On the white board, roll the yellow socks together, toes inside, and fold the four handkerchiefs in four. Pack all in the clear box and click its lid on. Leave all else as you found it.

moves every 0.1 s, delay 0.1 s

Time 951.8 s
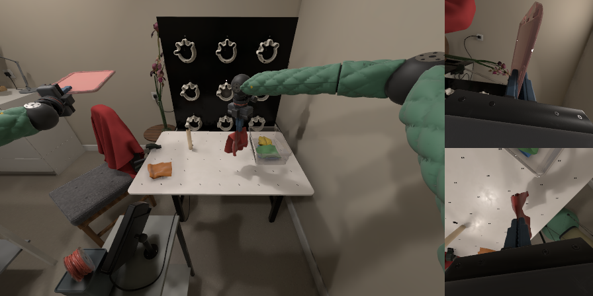C537 R525596432502600499571498430002e619518350 L341546425477489597502401489006e308549253 E502536

R532489530502515501500
R532490529502515501500
R532492530502515501500
R532495530502516501500
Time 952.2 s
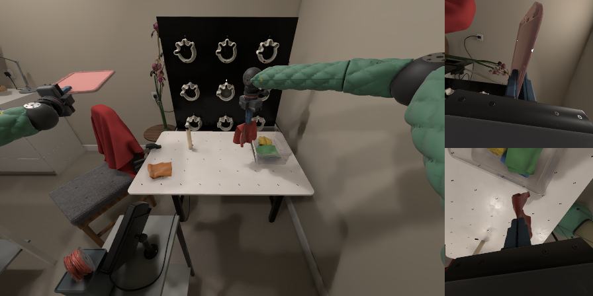C537 R539593446500600501552501415002e622519349 L341546425477489597502401489006e308549253 E502536

R532499531503515501500
R534502533504514501500e492509506
R536505536505513501500
R537507537505513501500
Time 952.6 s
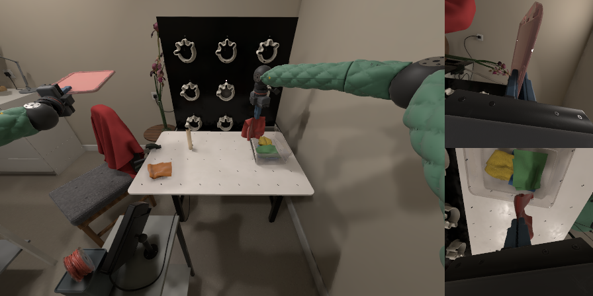C537 R551594458499600505536505407002e622521350 L340547425477489597502401489006e308549253 E502536

R537509537505513501500
R536510536506513501500
R532510533506513501500
R527509528505513501500
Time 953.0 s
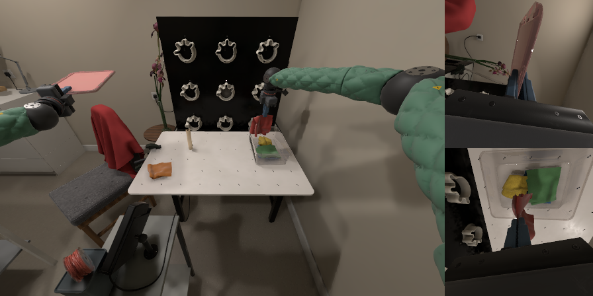C537 R565599474499599512519512402002e620527352 L340547425477489597502401489006e308549252 E502536

R520507520505513501500
R514504513505512501500
R508500506504508501500
hold
